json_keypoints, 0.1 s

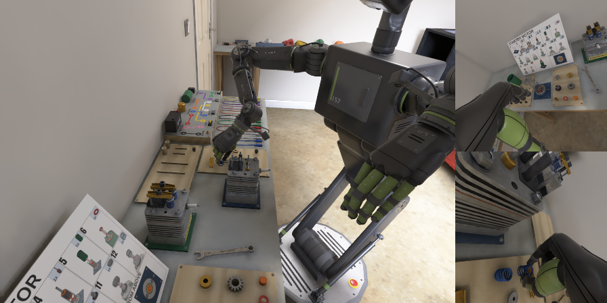R 433 -230 43, 13 -28 -95, 94 35 3, 8, tips 15 30 124, 15 62 125, 6 44 64, -10 41 57, -21 41 52. L 405 344 339, 0 0 -100, -100 0 0, 96, tips 15 12 123, 21 -106 124, 4 -106 125, -13 -107 122, -28 -104 102. Base. Camera 780 530 652, -36 -74 -56, -90 43 2
{"right": {"points": [416.9, -196.3, 156.7, 419.8, -234.8, 42.2, 446.4, -224.8, 43.0], "thumb": [15.3, 29.6, 124.5], "index": [15.3, 61.6, 125.5], "middle": [6.4, 44.5, 64.0], "ring": [-9.6, 40.7, 57.2], "little": [-21.5, 40.7, 51.9]}, "left": {"points": [405.0, 344.1, 459.1, 346.8, 343.8, 339.3, 462.8, 343.9, 339.0], "thumb": [15.0, 12.0, 123.1], "index": [21.1, -105.7, 124.2], "middle": [4.0, -106.2, 125.3], "ring": [-12.6, -106.9, 121.5], "little": [-28.2, -104.4, 102.2]}, "base": [0.0, 0.0, 0.000]}

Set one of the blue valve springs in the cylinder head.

{"right": {"points": [416.6, -196.3, 163.8, 423.3, -233.3, 49.4, 442.0, -226.3, 50.0], "thumb": [15.9, 38.6, 122.4], "index": [16.3, 52.7, 123.4], "middle": [6.4, 45.4, 62.8], "ring": [-10.6, 41.7, 56.4], "little": [-21.1, 40.7, 51.5]}}
